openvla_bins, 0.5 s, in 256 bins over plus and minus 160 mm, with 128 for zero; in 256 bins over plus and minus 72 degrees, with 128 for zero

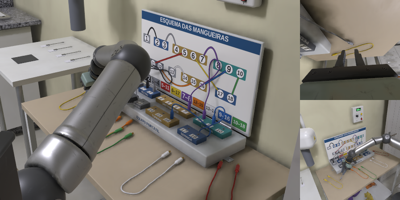R -226 -27 1356, -32 53 78, -83 25 -51, 27. Base. Camera 639, 1 -90 -43

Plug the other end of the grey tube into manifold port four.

118 147 152 121 95 83 53 128 128 128
